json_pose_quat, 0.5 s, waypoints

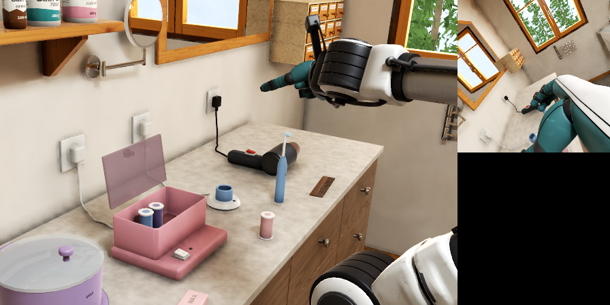R 290 -406 431, 44 -81 -40, -88 -48 2, 76, tips 15 1 124, 24 92 126, 6 92 125, -10 41 66. Camera 680 479 624, -30 -90 -32, -95 29 6
{"arm": {"position": [0.290, -0.406, 0.431], "rotation": [0.285, 0.722, -0.421, 0.469], "gripper": 0.076, "thumb": [0.015, 0.001, 0.124], "index": [0.024, 0.092, 0.126], "middle": [0.006, 0.092, 0.125], "ring": [-0.010, 0.041, 0.066]}}

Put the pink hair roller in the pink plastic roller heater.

{"arm": {"position": [0.276, -0.451, 0.365], "rotation": [0.271, 0.854, -0.391, 0.210], "thumb": [0.015, 0.002, 0.124], "ring": [-0.010, 0.040, 0.066]}}
